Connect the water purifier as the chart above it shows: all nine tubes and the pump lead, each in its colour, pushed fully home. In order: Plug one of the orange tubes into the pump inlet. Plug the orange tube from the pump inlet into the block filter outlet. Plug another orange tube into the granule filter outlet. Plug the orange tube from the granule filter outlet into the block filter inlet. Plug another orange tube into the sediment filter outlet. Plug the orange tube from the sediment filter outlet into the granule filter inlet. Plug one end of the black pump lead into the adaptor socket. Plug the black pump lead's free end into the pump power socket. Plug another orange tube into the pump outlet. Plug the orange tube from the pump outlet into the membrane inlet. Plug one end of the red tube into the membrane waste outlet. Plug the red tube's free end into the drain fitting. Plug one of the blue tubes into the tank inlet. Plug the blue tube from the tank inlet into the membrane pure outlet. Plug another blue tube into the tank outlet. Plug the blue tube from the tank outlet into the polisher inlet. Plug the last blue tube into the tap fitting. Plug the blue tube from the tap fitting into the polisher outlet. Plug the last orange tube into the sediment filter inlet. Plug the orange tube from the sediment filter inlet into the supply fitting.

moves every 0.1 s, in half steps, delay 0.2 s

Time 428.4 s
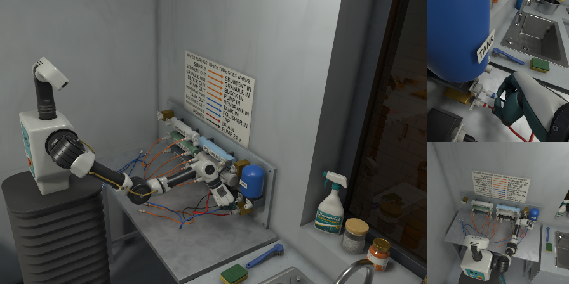C527 R534761610523589538555521419000t516537607i519553608m506545563r490543556l478542551e433729587

R489496495
Rt502509496i502492495
R500494502t502506497i501494497
R505494505
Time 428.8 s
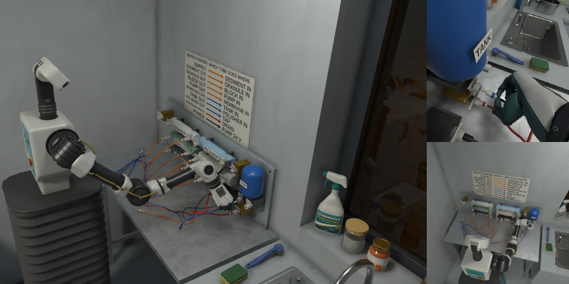C527 R533761610523589539555521419000t516537607i519553608m506545563r490543556l478542551e432731586

R507494508
R505494507
R501496504
hold
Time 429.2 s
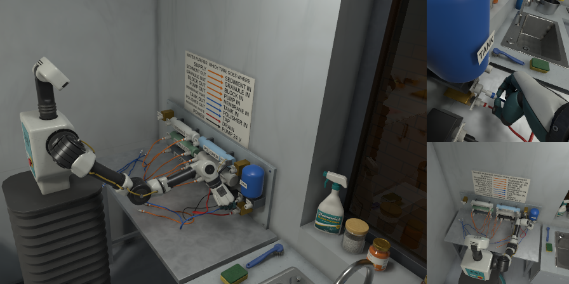C527 R534761610523589539555521419000t516536607i519553609m506545563r490543556l478542551e433729587

Rt502508496i502492495
Rt502509495
Rt502510495i501490494
Rt502511494i500489493
